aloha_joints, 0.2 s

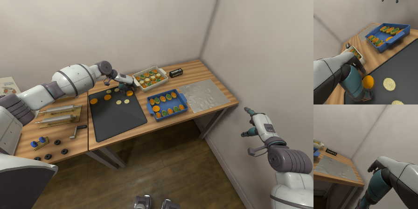R joints -15 27 19 129 26 -35 7, 516 -414 935, 56 -1 -83, 83 -2 56, 86, tips 21 -14 152, 22 130 153, 9 54 93. L joints 60 52 -62 80 95 -52 -50, 717 313 841, 0 0 -100, -48 88 -1, 39, tips 21 -17 153, 21 -99 155, 9 -54 93. Torso joints 548. Base. Head 9 53. Camera 129 11 1519, 59 9 -80, 15 -99 0
[1.040, 0.905, -1.081, 1.388, 1.658, -0.899, -0.870, 0.33, 0.021, -0.017, 0.153, 0.021, -0.099, 0.155, 0.009, -0.054, 0.093, -0.265, 0.467, 0.325, 2.243, 0.449, -0.606, 0.130, 0.72, 0.021, -0.014, 0.152, 0.022, 0.130, 0.153, 0.009, 0.054, 0.093, 0.548, 0.000, 0.000, 0.000, 0.156, 0.931]

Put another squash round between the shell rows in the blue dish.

[1.028, 0.893, -1.079, 1.370, 1.656, -0.890, -0.888, 0.33, 0.021, -0.017, 0.153, 0.022, -0.099, 0.155, 0.009, -0.054, 0.092, -0.265, 0.467, 0.325, 2.242, 0.450, -0.605, 0.130, 0.72, 0.021, -0.014, 0.152, 0.022, 0.130, 0.153, 0.009, 0.054, 0.093, 0.548, 0.000, 0.000, 0.000, 0.155, 0.931]
